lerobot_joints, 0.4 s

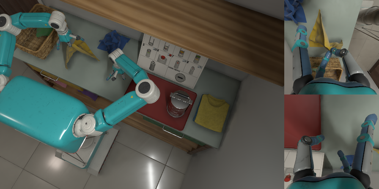R joints 103 65 -97 113 104 -73 15, 429 -225 129, 1 0 -100, 65 76 0, 52, tips 0 -33 123, 92 0 112, 0 33 123, -96 0 109. L joints 99 44 -65 96 -75 101 -57, 439 105 242, -1 0 -100, -68 -74 0, 0, tips 0 5 123, 79 0 121, 0 -8 123, -75 0 122. Torso joints 381. Base. Camera -44 -583 1330, 31 14 -94, 40 -92 0
{"right_j1.pos": 103.4, "right_j2.pos": 64.9, "right_j3.pos": -96.5, "right_j4.pos": 113.2, "right_j5.pos": 103.8, "right_j6.pos": -72.9, "right_j7.pos": 15.1, "right_grip.pos": 41, "right_thumb_x.pos": 0.0, "right_thumb_y.pos": -32.6, "right_thumb_z.pos": 123.2, "right_index_x.pos": 92.1, "right_index_y.pos": 0.0, "right_index_z.pos": 112.1, "right_middle_x.pos": 0.0, "right_middle_y.pos": 32.9, "right_middle_z.pos": 122.9, "right_ring_x.pos": -96.2, "right_ring_y.pos": 0.0, "right_ring_z.pos": 108.6, "left_j1.pos": 99.0, "left_j2.pos": 43.9, "left_j3.pos": -64.7, "left_j4.pos": 96.0, "left_j5.pos": -75.3, "left_j6.pos": 100.9, "left_j7.pos": -57.2, "left_grip.pos": 0, "left_thumb_x.pos": 0.0, "left_thumb_y.pos": 4.6, "left_thumb_z.pos": 123.4, "left_index_x.pos": 78.9, "left_index_y.pos": 0.0, "left_index_z.pos": 120.8, "left_middle_x.pos": 0.0, "left_middle_y.pos": -7.6, "left_middle_z.pos": 123.3, "left_ring_x.pos": -75.2, "left_ring_y.pos": 0.0, "left_ring_z.pos": 122.2, "t1.pos": 381.4, "forward.pos": 0.0, "left.pos": 0.0, "turn_left.pos": 0.0}

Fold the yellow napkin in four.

{"right_j1.pos": 103.5, "right_j2.pos": 65.0, "right_j3.pos": -96.5, "right_j4.pos": 113.3, "right_j5.pos": 103.9, "right_j6.pos": -72.9, "right_j7.pos": 15.0, "right_grip.pos": 41, "right_thumb_x.pos": 0.0, "right_thumb_y.pos": -32.5, "right_thumb_z.pos": 123.2, "right_index_x.pos": 96.1, "right_index_y.pos": 0.0, "right_index_z.pos": 108.2, "right_middle_x.pos": 0.0, "right_middle_y.pos": 32.5, "right_middle_z.pos": 122.9, "right_ring_x.pos": -96.6, "right_ring_y.pos": 0.0, "right_ring_z.pos": 108.4, "left_j1.pos": 106.3, "left_j2.pos": 44.1, "left_j3.pos": -66.3, "left_j4.pos": 97.6, "left_j5.pos": -68.3, "left_j6.pos": 100.7, "left_j7.pos": -54.8, "left_grip.pos": 0, "left_thumb_x.pos": 0.0, "left_thumb_y.pos": -22.2, "left_thumb_z.pos": 101.2, "left_index_x.pos": 79.5, "left_index_y.pos": 0.0, "left_index_z.pos": 120.4, "left_middle_x.pos": 0.0, "left_middle_y.pos": 30.3, "left_middle_z.pos": 88.8, "left_ring_x.pos": -75.7, "left_ring_y.pos": 0.0, "left_ring_z.pos": 121.8, "t1.pos": 380.8, "forward.pos": 0.0, "left.pos": 0.0, "turn_left.pos": 0.0}
